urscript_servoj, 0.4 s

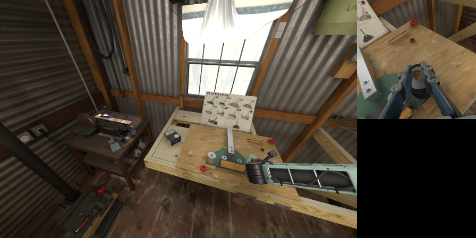R joints 43 52 63 137 -139 67 -51, 569 15 118, 79 -18 -58, -23 -97 0, 20. Torso joints 413. Base. Camera -6 181 689, 69 43 -58, 53 -85 0
servoj([0.7541, 0.9110, 1.0930, 2.3863, -2.4273, 1.1744, -0.8874])
rq_move(218)
set_torso([0.413])
set_base([0.000, 0.000, 0.0000])

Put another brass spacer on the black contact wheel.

servoj([0.7384, 0.9337, 1.0671, 2.3812, -2.4502, 1.1841, -0.8762])
rq_move(234)
